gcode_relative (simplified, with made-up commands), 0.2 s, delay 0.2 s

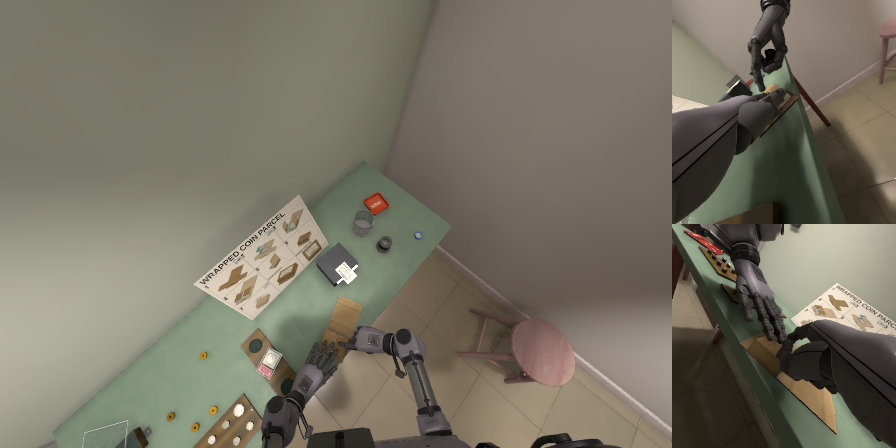R 154 -72 887, 8 34 -94, 21 91 35, 0, tips 33 78 94, 26 106 122, 5 40 64, -11 38 58, -27 36 55. L 75 73 843, 21 -12 -97, -73 65 -23, 33, tips 55 -104 74, 31 -146 93, 5 -157 97, -20 -147 95, -44 -122 85. Base. Camera 219 -6 1834, 40 -4 -91, -9 -100 0

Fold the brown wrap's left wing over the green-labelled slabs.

T1 G91 G1 X-0.3 Y-0.2 Z0.6
T1 M100 (index) 0.0 1.0 -0.4
T2 G91 G1 X0.0 Y0.0 Z0.0 A0.0 B0.0 C0.0 S17.2
T2 M100 (index) 0.0 1.1 0.6
T2 M100 (middle) 0.0 2.5 2.7
